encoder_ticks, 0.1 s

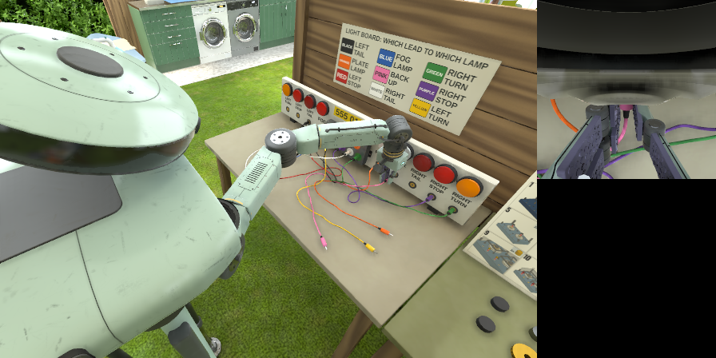R joints -32 99 88 68 -88 -83 -36, 921 -21 889, 27 0 -96, 0 -100 0, 13. Torso joints 612. Base. Camera 136 -345 1559, 43 60 -68, 81 -59 -1
1680,3173,3046,2817,1041,1105,1639,13,612,0,0,2048

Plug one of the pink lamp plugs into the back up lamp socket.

1694,3172,3046,2789,1044,1103,1647,0,612,0,0,2048
